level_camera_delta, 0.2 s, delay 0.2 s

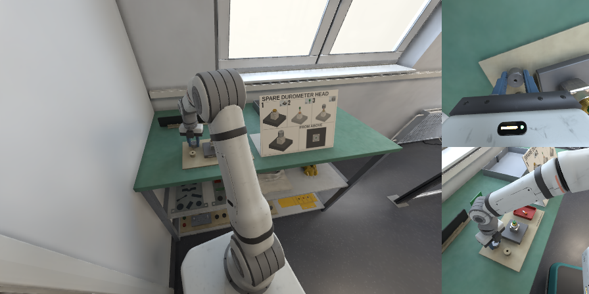R -145 536 595, 1 100 -1, 100 -1 -6, 33. Camera 560, 0 68 73, 100 0 0

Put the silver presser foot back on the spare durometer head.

R501460500500500500467
